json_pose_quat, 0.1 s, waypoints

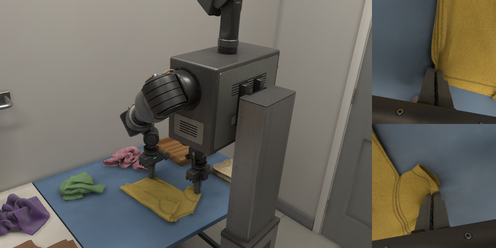R 234 -127 814, 0 0 -100, -4 -100 0, 2. L 468 -67 814, 0 -1 -100, 5 100 -1, 2. Base. Camera -600 942 1755, 59 -69 -41, -75 -66 4
{"right": {"position": [0.234, -0.127, 0.814], "rotation": [0.002, 1.000, -0.018, 0.002], "gripper": 0.002}, "left": {"position": [0.468, -0.067, 0.814], "rotation": [0.002, 0.023, 1.000, -0.003], "gripper": 0.002}, "base": [0.000, 0.000, 0.000]}

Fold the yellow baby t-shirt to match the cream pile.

{"right": {"position": [0.235, -0.125, 0.812], "rotation": [-0.004, 1.000, -0.024, 0.002], "gripper": 0.001}, "left": {"position": [0.467, -0.066, 0.811], "rotation": [0.001, 0.021, 1.000, -0.004]}}
